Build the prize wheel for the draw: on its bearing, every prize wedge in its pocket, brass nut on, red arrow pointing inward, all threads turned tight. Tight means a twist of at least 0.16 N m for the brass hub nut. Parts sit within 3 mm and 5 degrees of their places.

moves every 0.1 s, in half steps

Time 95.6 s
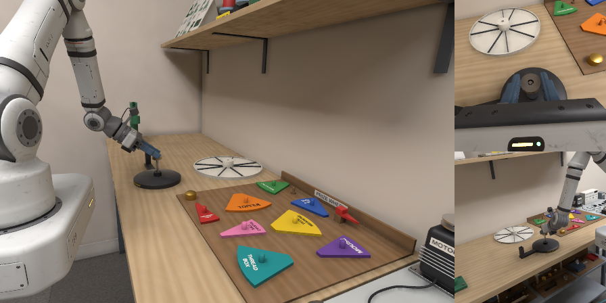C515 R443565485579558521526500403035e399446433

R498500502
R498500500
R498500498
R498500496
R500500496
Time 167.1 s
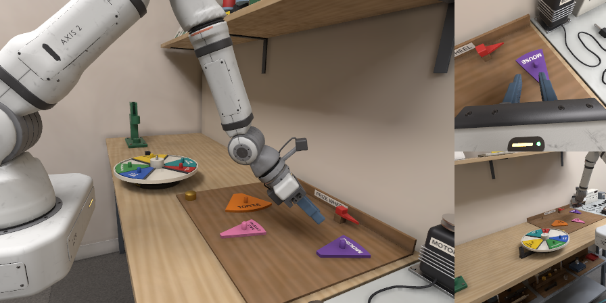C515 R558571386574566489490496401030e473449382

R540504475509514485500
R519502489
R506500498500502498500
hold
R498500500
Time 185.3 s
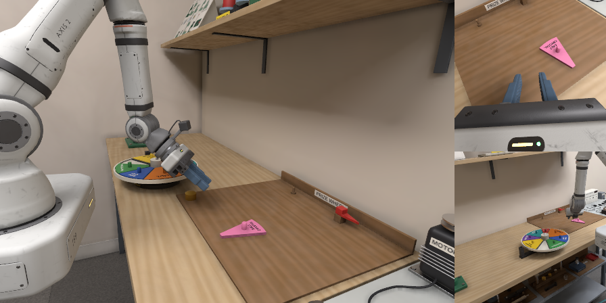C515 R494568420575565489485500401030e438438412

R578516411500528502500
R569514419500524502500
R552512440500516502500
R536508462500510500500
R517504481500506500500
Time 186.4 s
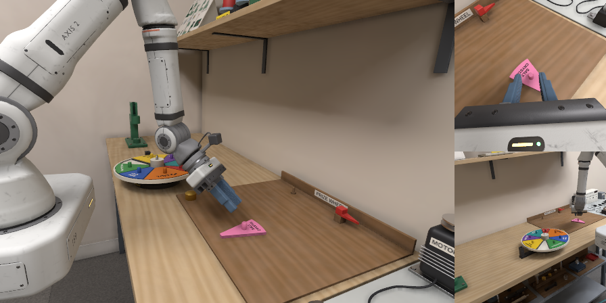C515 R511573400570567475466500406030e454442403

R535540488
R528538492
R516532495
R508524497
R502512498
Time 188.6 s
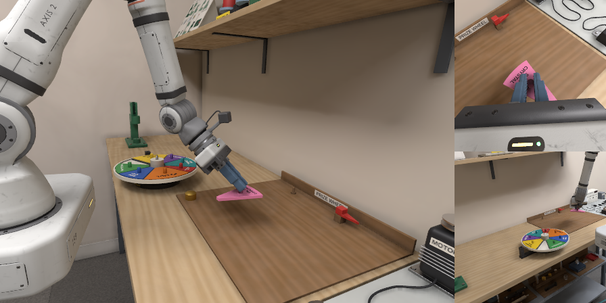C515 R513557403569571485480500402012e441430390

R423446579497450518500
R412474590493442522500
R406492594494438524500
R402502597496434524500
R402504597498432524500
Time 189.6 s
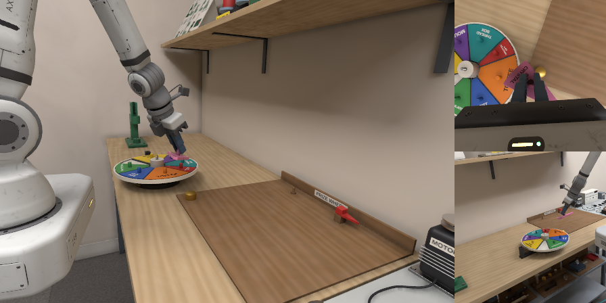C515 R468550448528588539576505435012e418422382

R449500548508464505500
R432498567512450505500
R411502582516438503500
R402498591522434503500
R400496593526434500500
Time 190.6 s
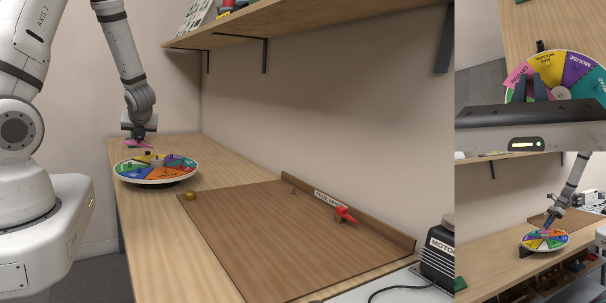C515 R423551489472566569595508530012e422430407

R451570541512472501500
R475568520506486502500
R492552507
R498528498
hold
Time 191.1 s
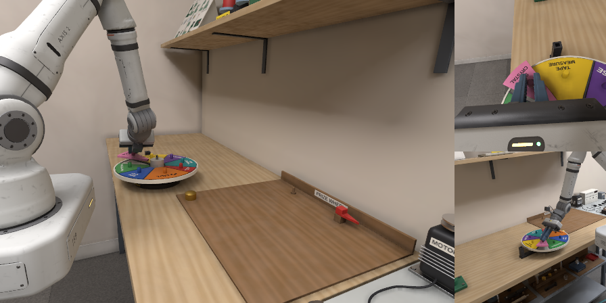C515 R417565495463562569590506543012e426441423

hold
R500500500
hold
R502506500
R502514498
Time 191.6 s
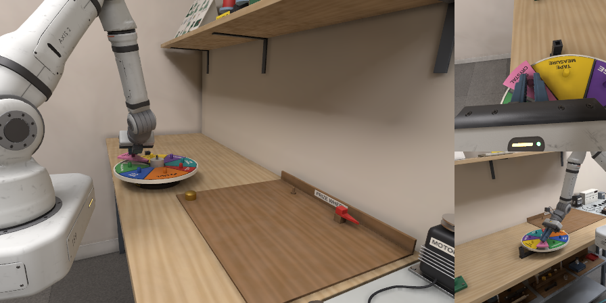C515 R417566495463562569590507543012e426442424

R504516498
R504514498
R504510498
R506506498
R508504497500500498500
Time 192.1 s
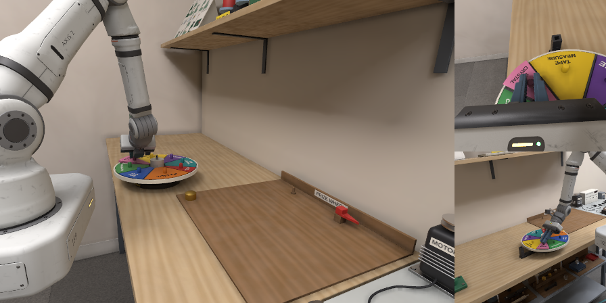C515 R418569494463562569590506542012e428444426

R508504497498500496500
R502506498498500494500
R498506500497500492500
R498508500497500492500
R498506502497500492500
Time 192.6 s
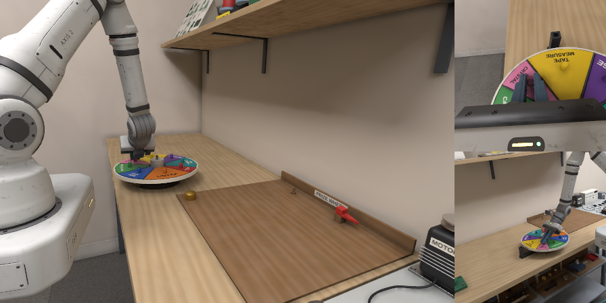C515 R419571494467566568590501543012e427443426

R498506502
hold
hold
R500500500498500500514
hold
hold
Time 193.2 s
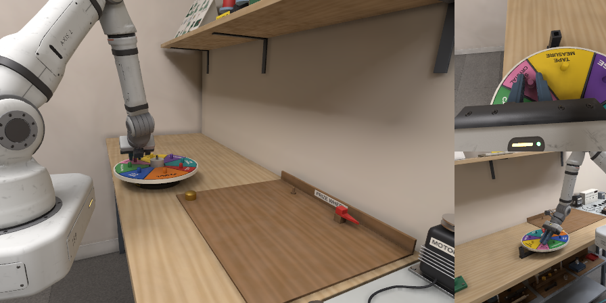C515 R418571494468567567591501542024e426443426

hold
hold
hold
R500478498
R500450498502502498531
R506418498502512494500
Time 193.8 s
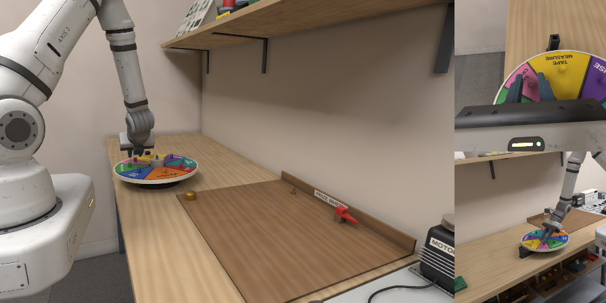C515 R418566494469567567591500542026e424440422

R517400491501526490500
R548406471495542490500
R577428449487556493500
R598468433478564499500
R603506423472570506500
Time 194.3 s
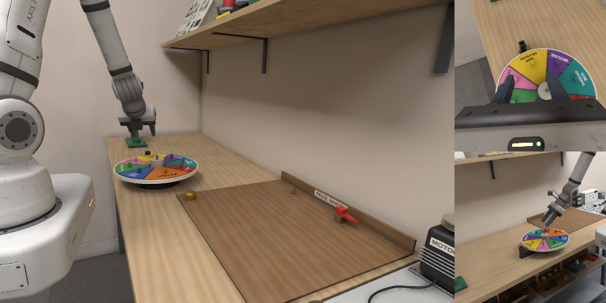C515 R433547485501574567600496503057e415425397

R603534421467572512500
R597544421465572516500
R591546428465568518500
R582546430467564522500
R580552431468566526500
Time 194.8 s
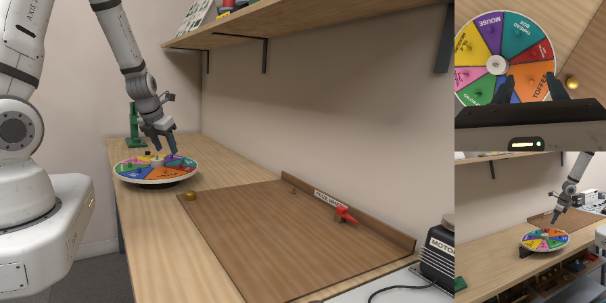C515 R457557465521592534583502444057e420426397

R579558429468570530500
R576564431470568532500
R568566437474562532500
R553556450482550525500
R536540466487534517500
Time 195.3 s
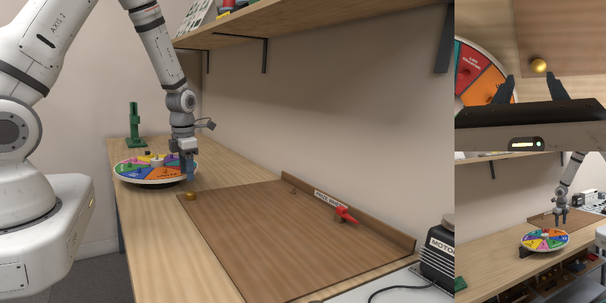C515 R474572448504600504539502408057e438435406

R519522481493518509500
hold
R502500498500502500500
hold
R500500500
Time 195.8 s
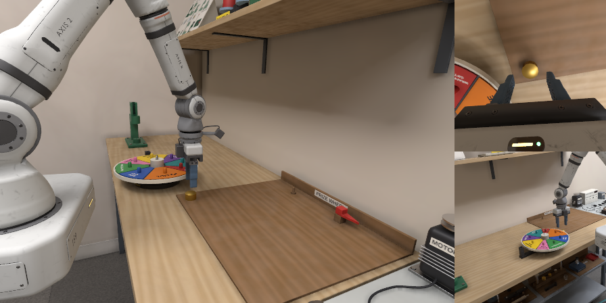C515 R477575445500600500531501405057e442437407

R500514500500494500500
R498532500500484500500
R500542500500482498500
R500542500500484498500
R500534500
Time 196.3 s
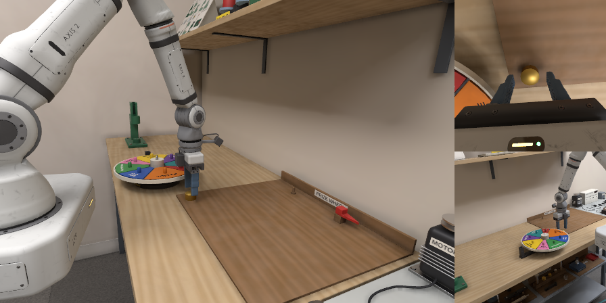C515 R476583445500600500541500409057e446442412

R500524500500496500500
R500514500
hold
hold
R500500500500500500460
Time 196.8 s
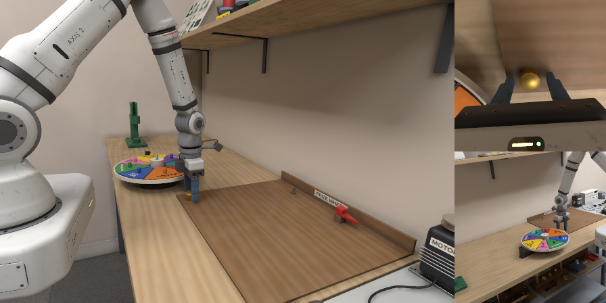C515 R476587445500600500543500410057e448444414

R500500500500500500460
R500500500500500500460
R500500500500500500460
R500500500500500500464
hold
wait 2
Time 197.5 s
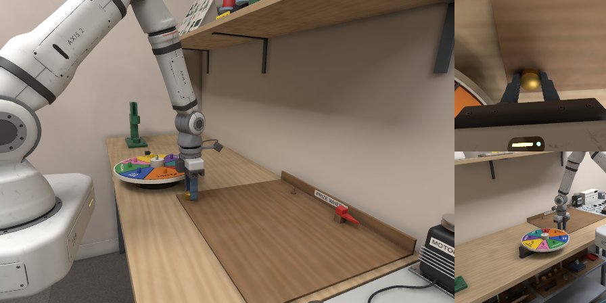C515 R476587445500600500543500410035e448444414

R498480500
R496460502
R483440513500492500500
R468430528500482500500
R449428546500474500500
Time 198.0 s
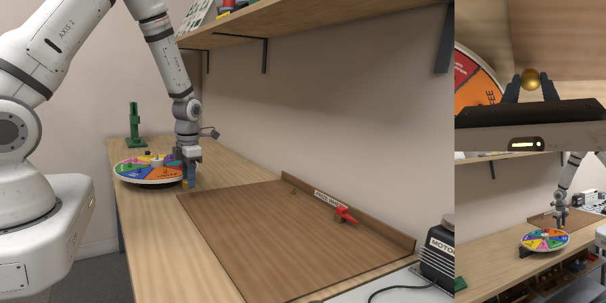C515 R473575449500600500549500413035e440437409

R436434558500468500500
R428446567498466500500
R425456571500464502500
R421468573500464502500
R421478575500466500500
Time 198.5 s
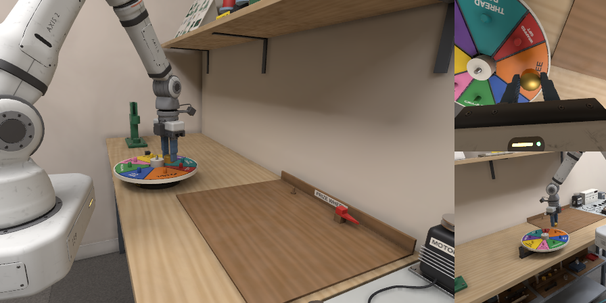C515 R454562466500600500573500432035e426433410

R428490569500470500500
R438498558500476502500
R455502543502484502500
R470502530502490500500
R485502515
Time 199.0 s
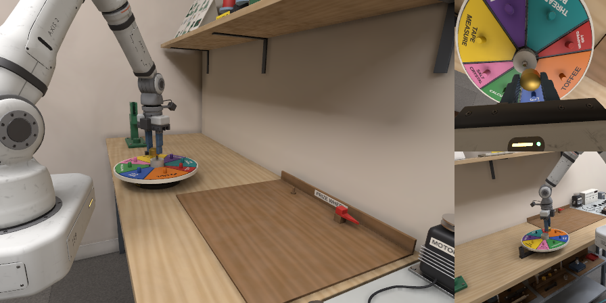C515 R440561480500600500585500447035e420435417

R494500504
hold
hold
R502500502
R504500506
R505502510
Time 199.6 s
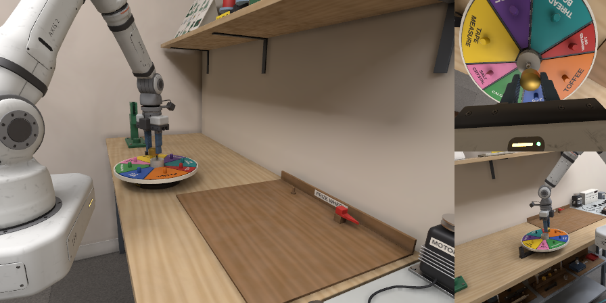C515 R440561481500600500585500447035e419436418

R505504510
R505504510
R505504510
R505504508
R502506506
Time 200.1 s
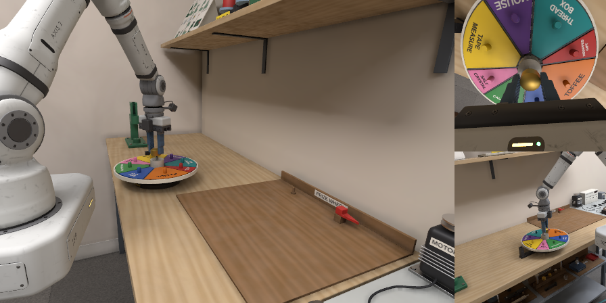C515 R441563484500600500585500447035e420437420

R502508506
R502510506
R502510504
R500514502
R500518502
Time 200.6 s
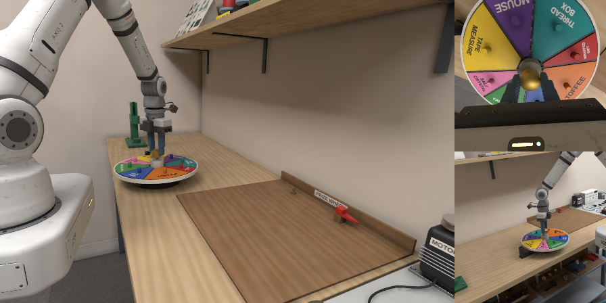C515 R441564485500600500585500447035e421438422

R500500502
hold
hold
hold
hold
hold
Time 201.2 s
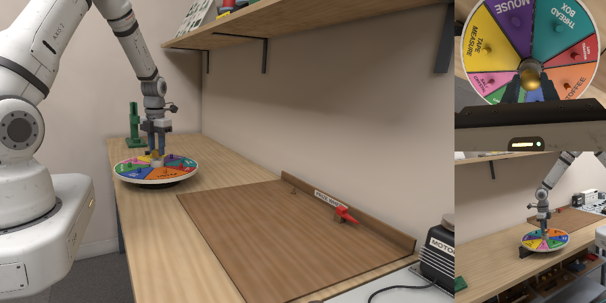C515 R441564485500600500585500447035e421438421

hold
R502500500
hold
R500500500
R496498500
R496498498
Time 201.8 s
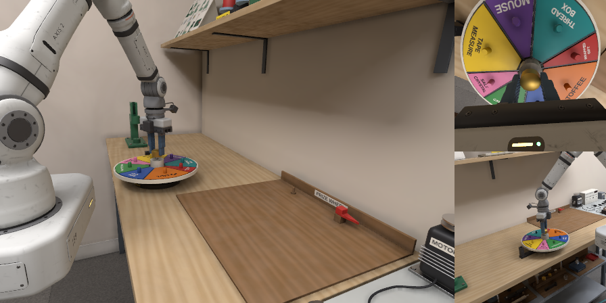C515 R441564485501600500585500447035e421439422

hold
R498500496
R500500496
R502500496498500502500
R502500498
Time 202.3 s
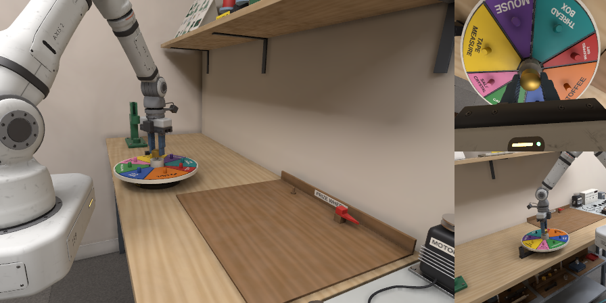C515 R441564485500600500585500448035e421438421

R502500500
R500500502
R498500502
R496500500
R496500498
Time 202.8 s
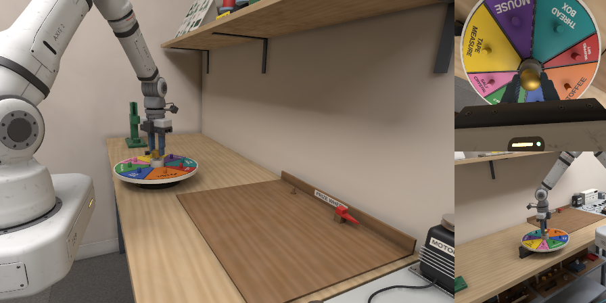C515 R441564485500600500585500447035e421439422

R496500496
R498500494
R500500494
R502500494
R502500496
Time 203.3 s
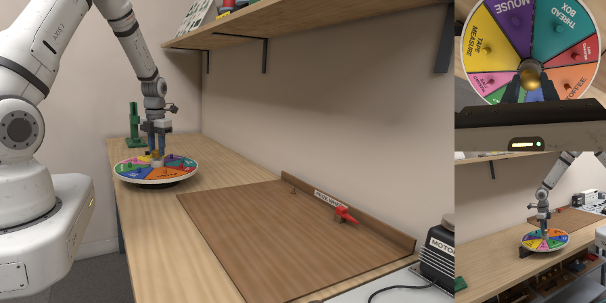C515 R441564485500600501585501447035e421438421

R500500498
hold
hold
R500502498
R500504498
R500506498
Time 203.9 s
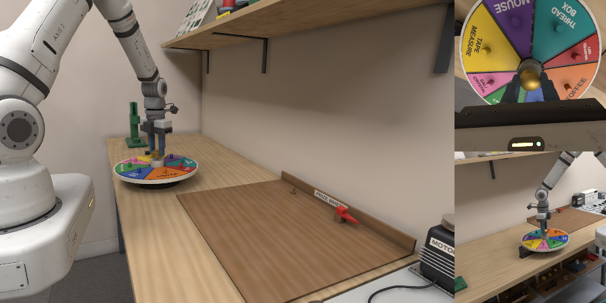C515 R441565485500600500585500447035e421439422

R500506498
R500506498
hold
hold
R500502500
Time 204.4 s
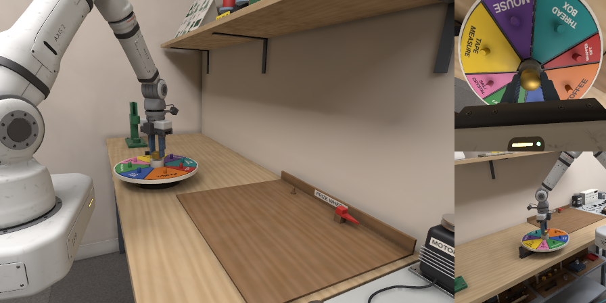C515 R441566485500600500585500447035e421439422

R500502500500508500500
R500502500500546500500
R500502500500588500500
R498502500500610500500
R498502500500614502500
